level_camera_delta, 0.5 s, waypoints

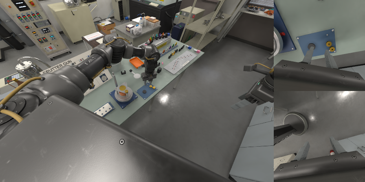R 459 366 191, 0 100 0, 80 0 60, 69. L 93 610 497, 0 100 -1, 96 0 28, 38. Base. Camera 1547, 0 82 57, 100 0 0

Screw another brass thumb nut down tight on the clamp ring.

R500499500 L532528522500420500500 B500500500
